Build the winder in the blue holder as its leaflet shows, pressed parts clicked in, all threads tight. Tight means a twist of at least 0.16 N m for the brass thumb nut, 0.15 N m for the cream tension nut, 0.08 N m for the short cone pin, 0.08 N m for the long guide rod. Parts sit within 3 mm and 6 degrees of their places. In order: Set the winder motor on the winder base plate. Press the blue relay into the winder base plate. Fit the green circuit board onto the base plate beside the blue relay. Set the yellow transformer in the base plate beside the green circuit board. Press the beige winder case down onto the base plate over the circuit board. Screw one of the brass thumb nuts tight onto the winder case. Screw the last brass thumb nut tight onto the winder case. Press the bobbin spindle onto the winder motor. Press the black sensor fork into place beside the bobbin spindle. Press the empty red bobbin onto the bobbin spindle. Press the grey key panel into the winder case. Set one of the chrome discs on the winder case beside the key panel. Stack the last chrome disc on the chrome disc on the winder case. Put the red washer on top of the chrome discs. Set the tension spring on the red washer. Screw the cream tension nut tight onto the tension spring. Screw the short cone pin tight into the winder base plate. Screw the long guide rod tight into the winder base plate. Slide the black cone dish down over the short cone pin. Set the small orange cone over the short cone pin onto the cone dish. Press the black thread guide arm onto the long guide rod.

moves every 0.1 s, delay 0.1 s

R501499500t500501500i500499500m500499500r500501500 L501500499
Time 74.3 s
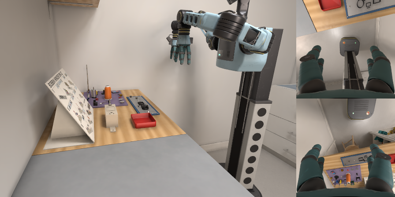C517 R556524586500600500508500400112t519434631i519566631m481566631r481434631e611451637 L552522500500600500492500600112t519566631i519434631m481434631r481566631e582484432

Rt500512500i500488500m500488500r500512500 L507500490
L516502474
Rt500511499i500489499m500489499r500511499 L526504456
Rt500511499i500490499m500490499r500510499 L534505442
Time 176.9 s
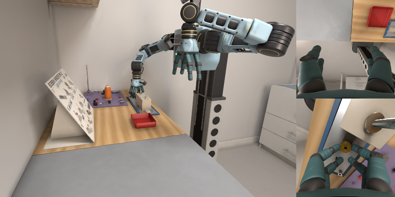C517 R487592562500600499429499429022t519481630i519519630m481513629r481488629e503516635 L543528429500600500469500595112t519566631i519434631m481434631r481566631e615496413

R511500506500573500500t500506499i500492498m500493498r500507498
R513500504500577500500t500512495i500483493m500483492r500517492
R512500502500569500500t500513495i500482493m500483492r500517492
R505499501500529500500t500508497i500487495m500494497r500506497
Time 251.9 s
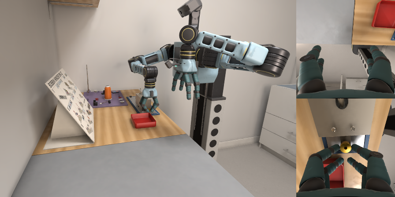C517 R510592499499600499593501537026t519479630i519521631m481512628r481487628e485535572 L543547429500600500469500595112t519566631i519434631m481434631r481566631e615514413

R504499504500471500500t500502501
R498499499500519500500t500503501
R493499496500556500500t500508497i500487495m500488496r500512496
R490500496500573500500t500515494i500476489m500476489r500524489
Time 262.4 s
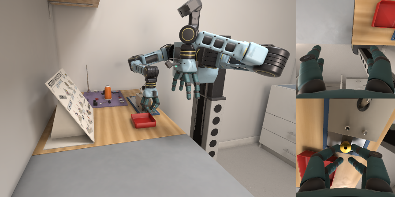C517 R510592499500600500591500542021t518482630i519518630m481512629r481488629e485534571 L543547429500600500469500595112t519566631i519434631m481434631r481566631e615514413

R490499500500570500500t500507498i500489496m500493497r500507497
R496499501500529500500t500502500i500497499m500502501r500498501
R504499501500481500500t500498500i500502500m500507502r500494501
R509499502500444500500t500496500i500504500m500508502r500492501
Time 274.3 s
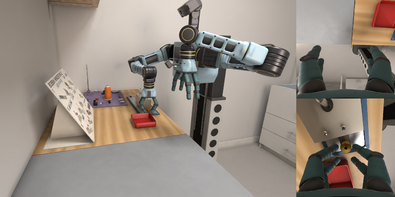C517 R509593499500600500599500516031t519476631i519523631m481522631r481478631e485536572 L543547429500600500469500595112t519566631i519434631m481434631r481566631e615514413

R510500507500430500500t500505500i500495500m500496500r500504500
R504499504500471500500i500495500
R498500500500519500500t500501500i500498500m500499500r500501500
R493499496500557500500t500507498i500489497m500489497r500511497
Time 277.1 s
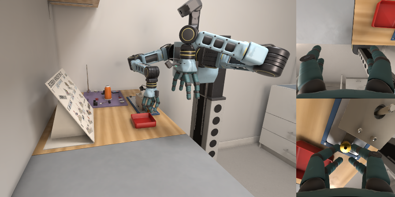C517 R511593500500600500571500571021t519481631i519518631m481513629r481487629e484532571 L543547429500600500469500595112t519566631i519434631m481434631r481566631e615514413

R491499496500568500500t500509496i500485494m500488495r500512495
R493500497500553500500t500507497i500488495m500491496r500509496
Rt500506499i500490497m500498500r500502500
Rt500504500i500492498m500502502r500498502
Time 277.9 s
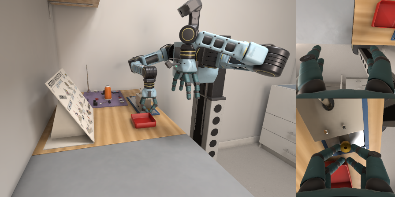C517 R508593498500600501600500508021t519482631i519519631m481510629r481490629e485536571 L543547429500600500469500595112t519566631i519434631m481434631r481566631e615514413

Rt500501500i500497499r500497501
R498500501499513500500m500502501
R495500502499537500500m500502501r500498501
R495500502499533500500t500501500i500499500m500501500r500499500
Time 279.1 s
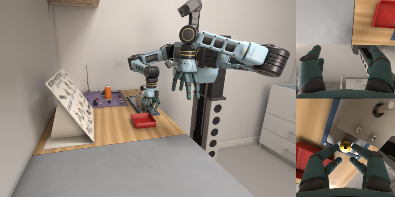C517 R511593500500600500570501572025t519479631i519520631m481517630r481484630e484532572 L543547429500600500469500595112t519566631i519434631m481434631r481566631e615514413

R491499495500567499500t500511496i500482493m500485494r500515494
R491499496500563500500t500508497i500485494m500493497r500508497
R494500498499541500500t500509497i500483493m500491496r500509496
Rt500507498i500485495m500496499r500504499
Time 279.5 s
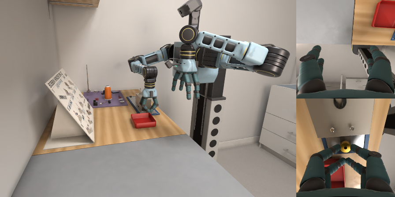C517 R509593499500600500599500517019t519482630i519517630m481507627r481494627e485535571 L543547429500600500469500595112t519566631i519434631m481434631r481566631e615514413

Rt500506498i500487495m500497499r500502499
R500499501500501500500i500488496m500499500r500501500
Rt500505499i500490497r500501500
Rt500504499i500491497m500501500r500499500
Rr500499500
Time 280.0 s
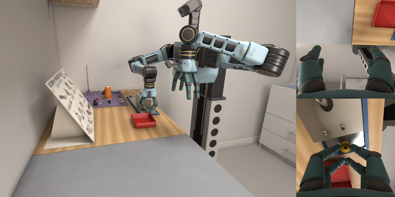C517 R508593498500600500600500507019t519482630i519518631m481507627r481493628e485536572 L543547429500600500469500595112t519566631i519434631m481434631r481566631e615514413

R500499501500502500500t500503499i500492497m500502500r500498500
R498499501500516500500t500504499i500490497m500499500r500501500
R496499501500531500500t500506499i500488496m500497499r500503499e500501500
R494499501500544500500t500508498i500485494m500494498r500506498
R494499502500542500500t500506498i500489496m500497498r500504498
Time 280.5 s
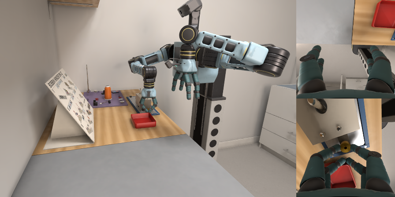C517 R508593498500600500600500494020t519482630i519517630m481507627r481493627e485536572 L543547429500600500469500595112t519566631i519434631m481434631r481566631e615514413

R498500501500512500500t500502499i500496499m500499500r500501500
R504499500500475500500t500499500i500501500m500502500r500498500
R509499500500446500500t500496500i500503500m500504501r500495501
R511499501500433500500i500503500m500504500
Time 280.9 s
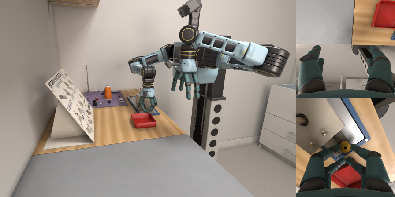C517 R507593499500600500596500471021t519481630i519518631m481507627r481493628e485537572 L543547429500600500469500595112t519566631i519434631m481434631r481566631e615514413

R511500504500430500500
R511500506500429501500t500501500m500502500
R510500508500429500500t500501500i500501500m500507502r500493501
R508499508500437500500t500503501i500496500m500504503r500496503
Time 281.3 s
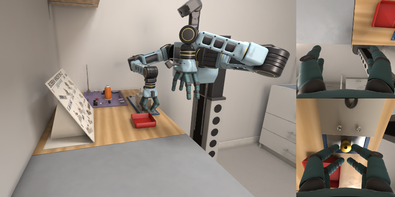C517 R510593499500600500589500546027t519478630i519521631m481511628r481489628e484533571 L543547429500600500469500595112t519566631i519434631m481434631r481566631e615514413

R503499504500474500500t500503501m500503503
R498499499500517500500t500504501i500496500
R494500496500551500500t500501500i500499500m500501501r500499501
R492500495500566500500t500512495i500482493m500484493r500516493
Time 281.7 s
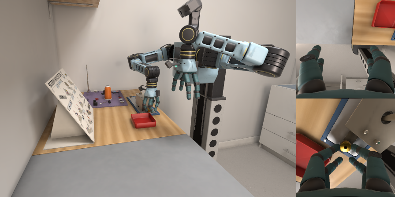C517 R512593500500600500559500581023t519480631i519520631m481516630r481485631e484531571 L543547429500600500469500595112t519566631i519434631m481434631r481566631e615514413

R491500496499570500500t500520491i500469485m500472485r500528485
R490500498500571500500t500514494i500476489m500480490r500520490
R490499500499571500500t500509496i500484493m500495497r500506497
R491499502500564500500t500505498i500490496m500498499r500502499
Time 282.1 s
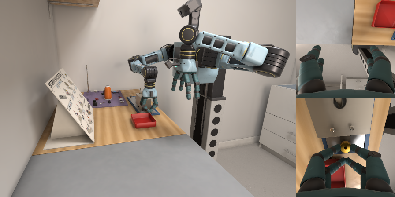C517 R508593498500600500599500513018t519483630i519517631m481506627r481495627e485535571 L543547429500600500469500595112t519566631i519434631m481434631r481566631e615514413

R497499501500526500500t500502500i500496499m500499500r500501500
R503499500500483500500t500499500i500501500m500500499r500499500
R509499500500449501500t500498500i500503500m500502500r500498500
R511499502500434501500t500496500i500505500m500504500r500496500
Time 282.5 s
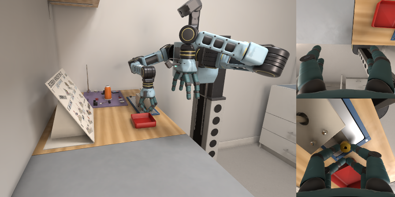C517 R507593499500600500596500472021t519481631i519518631m481507627r481493628e485537572 L543547429500600500469500595112t519566631i519434631m481434631r481566631e615514413

R511500504500430500500
R511500506500429500500i500502500
R509500508500429500500t500501500m500508502r500491502
R508499508500437500500t500504500i500495500m500505503r500495503
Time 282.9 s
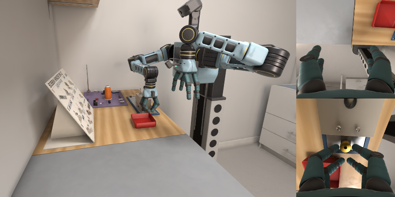C517 R510593499500600500589500546029t519478631i519523631m481511627r481490628e484533571 L543547429500600500469500595112t519566631i519434631m481434631r481566631e615514413

R503499504500474500500m500503503
R499499499500517500500t500504500
R494500496500551500500t500499500i500495500
R493500495500562500500t500511496i500482493m500484493r500516493
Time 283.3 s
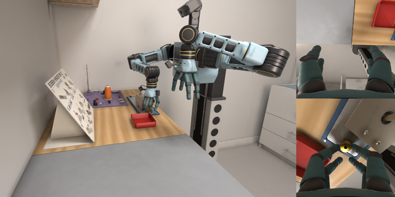C517 R512593500500600500563500578023t519481631i519520631m481515630r481485631e484531571 L543547429500600500469500595112t519566631i519434631m481434631r481566631e615514413

R494500497500548500500t500523489i500466481m500469481r500532481
R497499498500527500500t500529485i500459472m500464474r500536474
R499499500t500525487i500463476m500475482r500526481
Rt500524489i500464478m500476484r500525484
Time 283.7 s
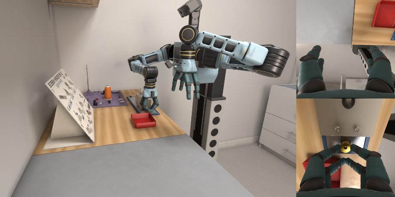C517 R509593499500600500595500532018t519483630i519517630m481505626r481495626e485534571 L543547429500600500469500595112t519566631i519434631m481434631r481566631e615514413

Rt500523489i500465479m500477485r500523485
Rt500522490i500466480m500478486r500523486
Ri500467481m500479487r500522486
Rt500521491i500467482r500521487
R499499500499512500500t500511496i500482493m500489494r500511494
R496498500499534500500t500500499i500499500m500499500r500500499
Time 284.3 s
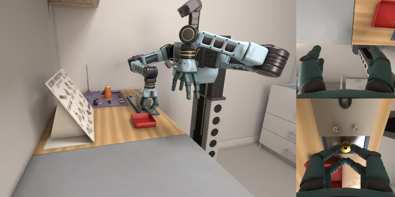C517 R509593499500600500595500530018t518483630i519517631m481505627r481495627e485534571 L543547429500600500469500595112t519566631i519434631m481434631r481566631e615514413

R492498500500554500500t500501500i500499500m500499500r500501500
R490499501500566500500
R493499502500546500500t500499500i500501500m500501500r500499500
R500500501500504500500t500497499i500503499m500503499r500497499
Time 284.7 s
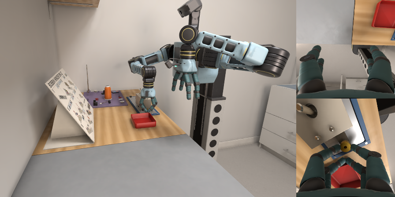C517 R507592498500600500596500474021t518481630i519519631m481507628r481493628e485536572 L543547429500600500469500595112t519566631i519434631m481434631r481566631e615514413

R507500501500464500500t500497499i500504499
R511500501500440501500
R511499502500431501500t500500501i500501500m500509502r500491502
R511499505500429500500t500500501m500511503r500489503
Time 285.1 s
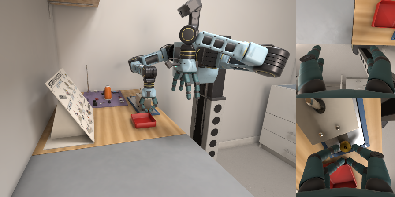C517 R508593498500600500600500507028t518478629i519522630m481510627r481490627e485536572 L543547429500600500469500595112t519566631i519434631m481434631r481566631e615514413

R510499507500429500500m500510503r500490503
R509500509500429500500t500499501i500500501m500507503r500493503
R506500507500453500500t500503501i500496501m500499502r500501502
R501500501500496500500
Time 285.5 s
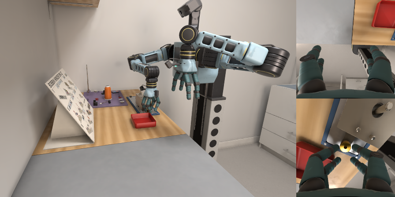C517 R512592500500600500564500576028t518478631i519522631m481520630r481480631e484532571 L543547429500600500469500595112t519566631i519434631m481434631r481566631e615514413

R496499496500537500500t500505500i500495500m500496500r500505500
R493499494500561500500t500506498i500491497m500492497r500508497
R491499495500569500500t500516493i500474488m500477489r500524489
R491500498500571500500t500519491i500469483m500472485r500528484
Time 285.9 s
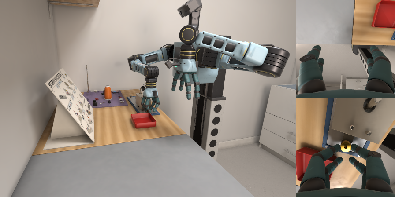C517 R510592499500600500586500550020t518482631i519518631m481514630r481486630e484533571 L543547429500600500469500595112t519566631i519434631m481434631r481566631e615514413

R490499500499571500500t500513494i500477489m500486493r500515492
R490499502499571500500t500509497i500484493m500496498r500504498
R493499502500547500500t500505498i500492497m500498499r500502499
R500499501500504500500t500501500i500500501m500499500r500501500
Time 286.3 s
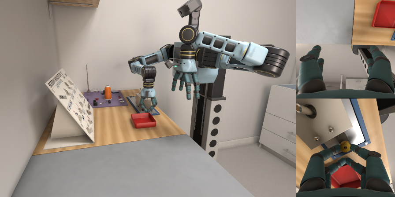C517 R507593498500600499596500473019t518482630i519517631m481506626r481494627e485536572 L543547429500600500469500595112t519566631i519434631m481434631r481566631e615514413

R507499500500463500500t500498500i500502500m500502500r500499500
R511499501500439500500t500496500i500504500m500503500r500497500
R512499502500431501500m500503500r500497500
R511500505500430501500
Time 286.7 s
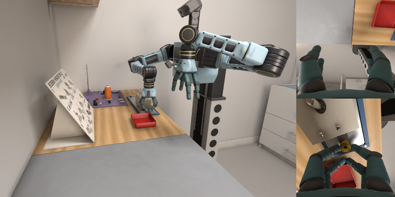C517 R508592498500600500600500507026t518479630i519521631m481509627r481492627e485536572 L543547429500600500469500595112t519566631i519434631m481434631r481566631e615514413

R510500507500429500500m500505501r500495501
R508500509500429500500m500508502r500491502
R505499507500453500500t501503501i500495500m500505504r500495504
R501499501500496500500
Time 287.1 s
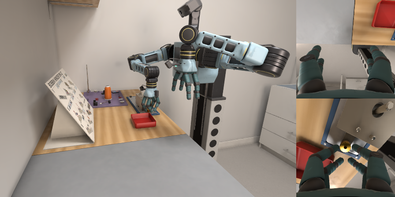C517 R512593500500600500564500577028t518478630i519522631m481514628r481486628e484532571 L543547429500600500469500595112t519566631i519434631m481434631r481566631e615514413

R497499496500537500500t500503501
R494500494500561500500t500505498i500492497m500494498r500506498
R493500496500557500500t500517493i500473488m500476488r500524488
R495500498500537500500t500526486i500461475m500464476r500536475
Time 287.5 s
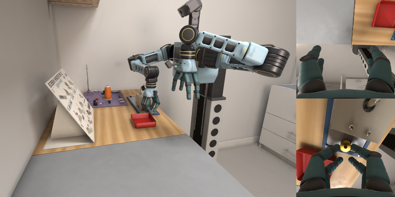C517 R510592499500600500586500551020t518482631i519518631m481513630r481488630e484533571 L543547429500600500469500595112t519566631i519434631m481434631r481566631e615514413

R498499500i500463477m500472480r500529480
Rt500524489i500464479m500476485r500524484
Rt500522490i500465480m500478486r500522486
Ri500466481m500478487
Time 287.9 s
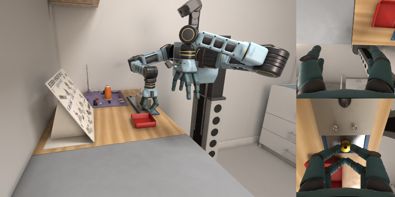C517 R509593498500600500595500530017t518483630i519517630m481505627r481495627e485534571 L543547429500600500469500595112t519566631i519434631m481434631r481566631e615514413

Rt500521491i500467482m500479487r500521487
Rt500520491i500468483m500480488r500520488
Ri500469483m500481488
Rt500520492i500469484m500481489r500519489
R499499501500513500500t500510497i500484494m500490495r500510495
R495499501500534500500t501500500i500499500m500499500r500500499
R492499501500554500500t500501500i500499500m500499500r500501500
R490500503500566500500r500501499
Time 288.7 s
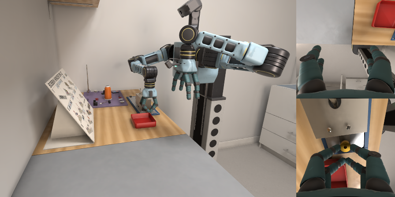C517 R509592498500600500599500510020t518481630i519518631m481506627r481493627e485535571 L543547429500600500469500595112t519566631i519434631m481434631r481566631e615514413

R493500502500546500500t500499499i500501499m500501499r500500499
R500500501500504500500t500498499i500503499m500503499r500498499
R506500500500464500500t500497499m500503500r500497500
R510499501499440500500i500502499
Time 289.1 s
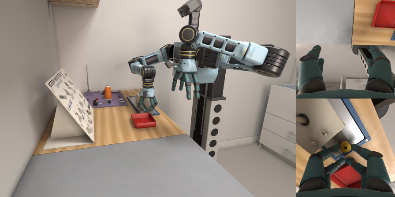C517 R507593499500600500596500471025t518479630i519521631m481508627r481492627e485537572 L543547429500600500469500595112t519566631i519434631m481434631r481566631e615514413

R511499503499431500500i500501500
R511499505500429500500t500501501m500509502r500492502
R510500507500429501500t500501501m500511503r500490503
R509500508500429500500t500500501m500511503r500490503
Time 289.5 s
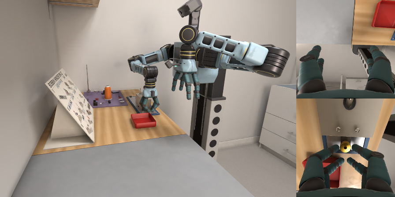C517 R510592499500600500589500545028t518478630i519522630m481513628r481487628e485534572 L543547429500600500469500595112t519566631i519434631m481434631r481566631e615514413

R506499506500453500500t500504501i500497501m500500502r500500502
R501499501500496500500m500498501r500502501
R496499497500537500500t501505500i500496500m500496500
R493500495500561500500t501500500i500495500m500498500
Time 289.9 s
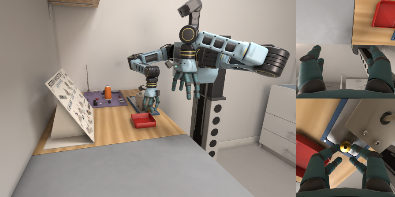C517 R512592500500600500563500577023t518481632i519520631m481517631r481483631e484531572 L543547429500600500469500595112t519566631i519434631m481434631r481566631e615514413

R492500496500569500500t500502499i500498500m500501500r500499500
R491500498500571500500t500502499e502508502
R490500499499571500500i500497499
R489500501500571500500t500503499
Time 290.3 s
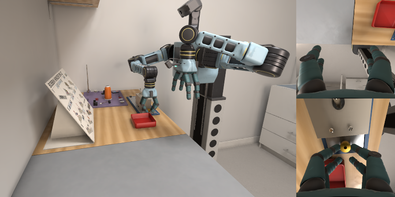C517 R509592499500600500599500512022t518481631i519519631m481517631r481483631e485535571 L543547429500600500469500595112t519566631i519434631m481434631r481566631e615514413

R493499502500547500500t500497499i500503499m500506500r500494500
R500499501500504500500t500496499i500504499
R507499500500463500500t500496500
R511500500500439500500i500502500m500502500
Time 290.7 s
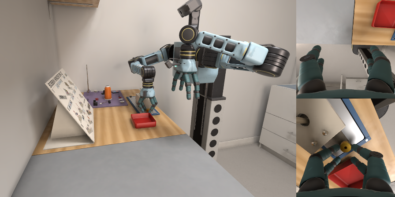C517 R507592499500600500596500471028t518478630i519522631m481522631r481478631e485537573 L543547429500600500469500595112t519566631i519434631m481434631r481566631e615514413

R512500502500431500500t500500501
R511499505499430500500
R510499507499429500500
R508499509499429500500
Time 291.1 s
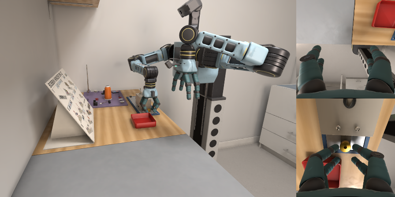C517 R510592499500600500589500545030t518477631i519523631m481523631r481477631e485533571 L543547429500600500469500595112t519566631i519434631m481434631r481566631e615514413

R505500507500453500500t500506500i500496500m500495500r500504500
R501500501500496500500
R497500497500537500500t500506500i500496500r500504500
R494499495500561500500t500500499i500496500m500496500r500504500
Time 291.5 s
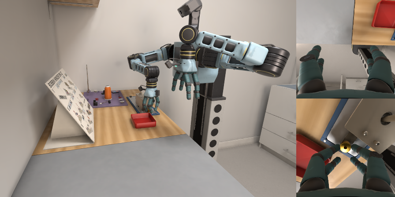C517 R512593500500600500563500577023t518481632i519520631m481519631r481480631e484531572 L543547429500600500469500595112t519566631i519434631m481434631r481566631e615514413

R493499496500557500500t500500499i500496500r500504500
R495499499500538500500t500508498i500492498m500493498r500507498
R498500500t500519493i500478490m500479490r500521490
Rt500527487i500465480m500467480r500532481
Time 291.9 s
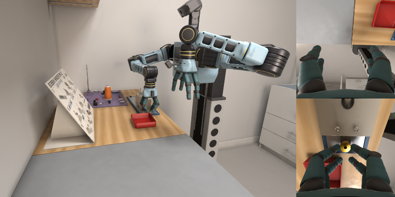C517 R509592499500600500595500531020t518482631i519519631m481514630r481486630e485533571 L543547429500600500469500595112t519566631i519434631m481434631r481566631e615514413

Rt500523488i500468482m500476485r500523486
Rt500518493i500475488m500489494r500511494
Rm500488494
Rt500518492i500473487m500487493r500513493
R501499501500503500500t500514494i500480491m500490495r500509495
R498499501500521500500t500505499i500493498m500497499r500503499
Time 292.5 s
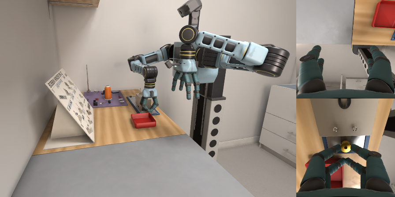C517 R509593499500600500596500529018t518483631i519518631m481505626r481494626e485534571 L543547429500600500469500595112t519566631i519434631m481434631r481566631e615514413

R495499501500543500500t500499500i500501500m500501500r500499500
R492500501500560500500
R492500503500560500500
R497500502500525500500t500499500i500502500m500502500r500498500
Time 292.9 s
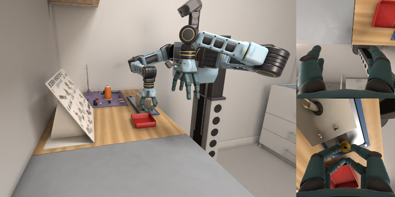C517 R507592498500600500599500483023t518481631i519519631m481507627r481492627e485535572 L543547429500600500469500595112t519566631i519434631m481434631r481566631e615514413

R504500501500483500500t500497499i500505500m500504500r500496500
R509499500500449500500
R511499501500434500500i500501500m500502500
R511499503500430500500m500505501r500496501
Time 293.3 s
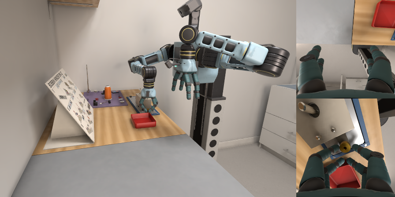C517 R508593499500600500600500498030t518478630i519524631m481510627r481489627e485536572 L543547429500600500469500595112t519566631i519434631m481434631r481566631e615514413

R510500506499430500500m500508503r500493503
R509500508499430500500t501500501m500509503r500492503
R508500509500437500500t501503501i500495500m500502503r500498503
R504499504500474500500t500504501
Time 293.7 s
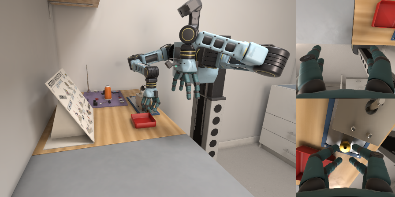C517 R511593500500600500571500570029t518477631i519522631m481517630r481483629e484532571 L543547429500600500469500595112t519566631i519434631m481434631r481566631e615514413

R499499499500517500500t500505500i500495500
R494499495500551500500t500501500i500499500m500500501r500499501
R492500495500566500500t500503499i500499500m500501500
R491500496500570500500
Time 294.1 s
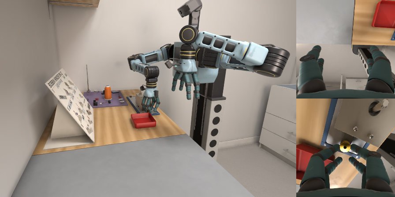C517 R511592499500600500581500559023t518480632i519519631m481516631r481483631e484532571 L543547429500600500469500595112t519566631i519434631m481434631r481566631e615514413

R490500498500571500500t500504499m500501500
R490500500500571500500i500498500
R491499502500563500500t500498500i500504500m500506500r500495500
R497499502500526500500
